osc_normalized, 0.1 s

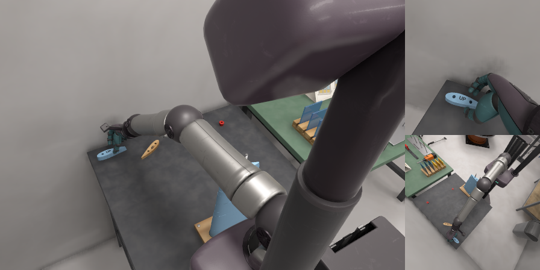R 803 162 44, 3 34 -94, 100 -9 0, 35, tips 15 22 124, 23 72 125, 6 72 125, -10 40 66, -21 39 60. Base. Camera -148 334 1041, 60 -37 -71, -48 -87 4

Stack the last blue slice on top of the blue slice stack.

[0.011, -0.005, -0.063, 0.000, 0.000, 0.000, 0.26, 0.000, 0.000, 0.000, 0.000, 0.000, 0.000, 0.000, 0.000, 0.000, 0.000, 0.000, 0.000, 0.000, 0.000, 0.000, 0.000, 0.000, 0.000]
